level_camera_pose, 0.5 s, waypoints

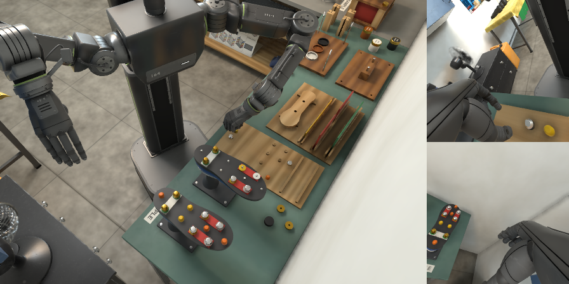R -284 539 361, 0 100 0, 52 0 -85, 81, tips 13 -10 103, 18 89 104, 3 90 105, -11 90 102, -24 88 86. L 88 918 679, 0 100 0, 98 0 21, 17, tips 12 -19 105, 13 -60 106, 6 -37 62, -8 -34 55, -18 -33 50. Base. Camera 1015, 1 83 55, 100 -2 0
R429635340500600500552500415081t500500500i500500500m500500500r500500500l500500500 L522729420500600500598500521017t500500500i500500500m500500500r500500500l500500500 B500500500

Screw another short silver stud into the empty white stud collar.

L521744423500600500598500520017
